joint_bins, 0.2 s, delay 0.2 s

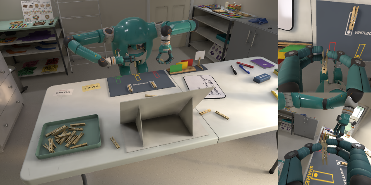R joints 93 93 -77 124 22 39 125, 429 -77 891, 0 100 0, 94 0 35, 9, tips 0 -14 129, 12 12 130, -12 11 130. L joints 131 62 -78 100 -76 93 -22, 523 118 858, 1 0 -100, 0 -100 0, 9, tips 0 15 129, 12 -11 130, -12 -12 130. Torso joints 282. Base. Camera 1668 -340 1451, -80 18 -57, 24 97 -3

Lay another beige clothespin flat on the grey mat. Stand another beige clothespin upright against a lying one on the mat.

134 99 135 133 134 92 126 0 128 128 128 128 127 127 128 127 127 123 121 126 127 122 122 133 0 128 129 129 128 128 130 128 128 129 128 128 128 128
